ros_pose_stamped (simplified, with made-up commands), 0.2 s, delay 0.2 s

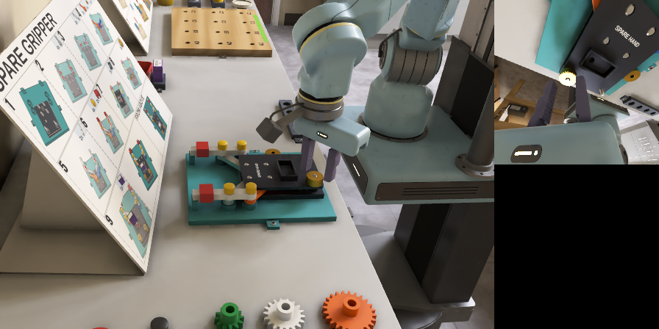R 379 397 912, 0 1 -100, 68 -73 -1, 31. Camera 583 1030 1337, -14 -82 -55, -99 12 7
pose: {position: {x: 0.3788, y: 0.3971, z: 0.9115}, orientation: {x: -0.931, y: -0.366, z: -0.001, w: 0.004}}
gripper: {position: 0.0309}

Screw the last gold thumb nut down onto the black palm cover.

pose: {position: {x: 0.3888, y: 0.3891, z: 0.9355}, orientation: {x: -0.800, y: -0.601, z: -0.002, w: 0.003}}
